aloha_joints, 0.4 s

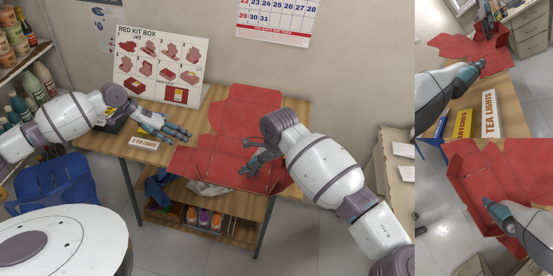R joints 123 55 -82 104 90 -98 21, 667 -284 896, -54 -30 -79, 70 35 -62, 33, tips 72 128 92, 37 174 124, 6 189 126. L joints 107 46 -68 89 101 -65 -39, 811 157 834, 1 -5 -100, -27 96 -5, 35, tips 72 -128 92, 38 -177 120, 6 -189 126. Torso joints 293. Base. Camera 75 -253 1720, 67 18 -72, 28 -96 2
[1.861, 0.806, -1.187, 1.546, 1.764, -1.140, -0.678, 0.30, 0.072, -0.128, 0.092, 0.038, -0.177, 0.120, 0.006, -0.189, 0.126, 2.153, 0.962, -1.434, 1.809, 1.569, -1.704, 0.366, 0.28, 0.072, 0.128, 0.092, 0.037, 0.174, 0.124, 0.006, 0.189, 0.126, 0.293, 0.000, 0.000, 0.000]

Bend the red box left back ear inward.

[1.884, 0.656, -1.204, 1.316, 1.757, -1.149, -0.769, 0.30, 0.073, -0.128, 0.092, 0.038, -0.178, 0.119, 0.006, -0.189, 0.126, 2.149, 0.932, -1.455, 1.763, 1.599, -1.759, 0.353, 0.25, 0.073, 0.128, 0.091, 0.037, 0.177, 0.120, 0.007, 0.183, 0.133, 0.293, 0.000, 0.000, 0.000]
